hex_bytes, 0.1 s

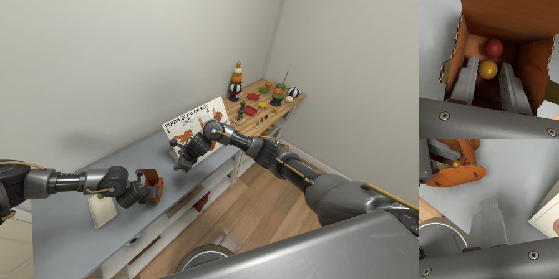R -159 575 362, -59 81 0, 1 0 100, 0. L -283 688 296, 0 90 44, 100 0 1, 27. Base. Camera 718, 0 73 69, 100 0 0

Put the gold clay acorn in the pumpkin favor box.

800800800800800800FF97FF801804800800800ADB800800800
